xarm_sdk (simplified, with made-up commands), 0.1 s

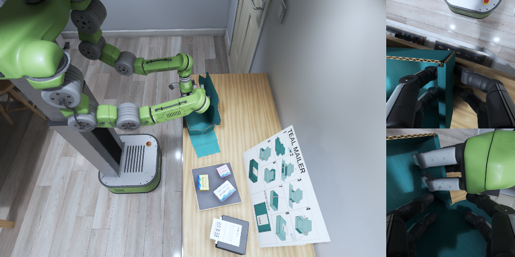R 546 60 951, 5 73 -68, -2 68 73, 52, tips 19 -35 147, 18 33 148, -18 32 148, -18 -33 148. L 482 78 871, 5 -20 -98, -23 95 -20, 3, tips 19 9 143, 18 -10 143, -18 -10 144, -18 9 143. Base. Camera 495 -696 1867, 1 51 -86, 100 -3 -1
right.set_servo_cartesian([546.0, 59.5, 950.6, 132.9, 2.8, 178.8])
right.set_gripper_position(348)
right.move_thumb(18.6, -34.5, 147.4)
right.move_index(18.4, 33.1, 148.0)
right.move_middle(-18.4, 32.0, 147.6)
right.move_ring(-18.4, -33.4, 147.6)
left.set_servo_cartesian([481.8, 78.2, 871.2, -168.2, 0.1, -166.3])
left.set_gripper_position(23)
left.move_thumb(18.6, 9.4, 142.9)
left.move_index(18.4, -10.1, 143.2)
left.move_middle(-18.4, -9.8, 143.9)
left.move_ring(-18.4, 9.4, 142.7)
base.move(0.0, 0.0, 0.0)

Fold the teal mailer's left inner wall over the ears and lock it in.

right.set_servo_cartesian([544.6, 24.0, 959.7, 141.1, 4.4, 182.8])
right.set_gripper_position(479)
right.move_thumb(18.6, -43.5, 146.4)
right.move_index(18.4, 42.6, 146.5)
right.move_middle(-18.4, 44.0, 146.6)
right.move_ring(-18.4, -42.8, 146.0)
left.set_servo_cartesian([480.1, 75.8, 868.4, -172.8, -0.4, -166.3])
left.set_gripper_position(0)
left.move_thumb(18.7, -7.1, 134.5)
left.move_index(17.4, 16.0, 128.2)
left.move_middle(-19.4, 16.2, 128.8)
left.move_ring(-19.4, -17.1, 127.5)
base.move(0.0, 0.1, 0.0)
